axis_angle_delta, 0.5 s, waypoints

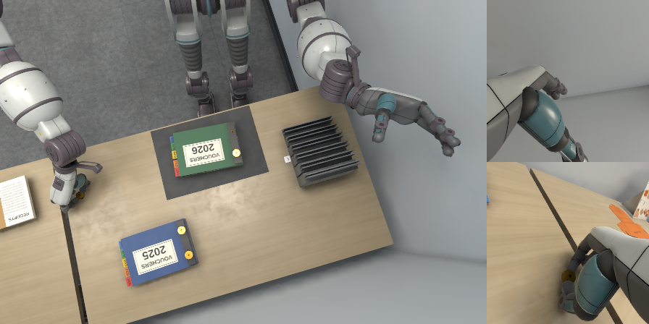R 518 -515 -3, 2 -2 -100, 77 -64 3, 8, tips 24 37 133, 27 76 135, 9 54 85. L 574 372 524, 81 -17 56, -22 -97 2, 119, tips 21 14 152, 30 -130 154, 6 -130 154. Base. Camera 703 12 1189, -19 3 -98, 13 99 1

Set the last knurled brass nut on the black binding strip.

right position: -0.2 0.8 1.8; rotation: -0.03 -0.40 0.92 1.1; gripper: 0.0; thumb: 0.0 0.6 -0.2; index: 0.1 -0.5 -0.2; middle: 0.0 0.1 -0.6
left position: 0.0 0.0 0.0; thumb: 0.0 0.0 0.0
base: 0.0 0.0 0.0
